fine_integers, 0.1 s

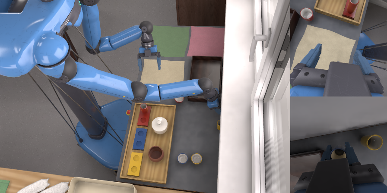R 710 -56 53, 38 0 -93, -1 -100 0, 38. L 319 131 125, 7 -57 -82, -99 -12 0, 94. Base. Camera 649 -856 1479, -20 50 -84, 98 16 -14
70997,-5571,5284,-30829,108,-6033,3796,31878,13079,12493,19924,-17693,6326,9400,0,0,0

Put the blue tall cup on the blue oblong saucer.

68583,-7226,6452,-30843,107,-6010,3533,31865,13063,12496,19928,-17697,6328,9400,-8,5,0
